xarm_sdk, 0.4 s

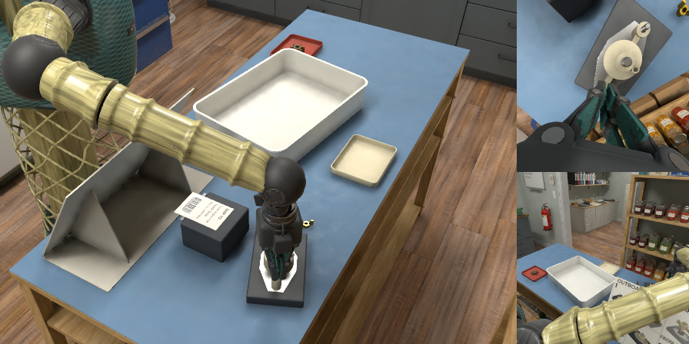R 736 -769 99, 0 0 -100, 96 30 0, 3. Base. Camera 799 -1484 989, -11 74 -67, 99 14 0
arm.set_servo_cartesian([735.6, -769.5, 99.5, -179.9, -0.2, 107.2])
arm.set_gripper_position(24)
base.move(0.0, 0.0, 0.0)

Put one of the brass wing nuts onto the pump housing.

arm.set_servo_cartesian([735.4, -769.5, 90.8, -180.0, -0.2, 107.2])
arm.set_gripper_position(0)
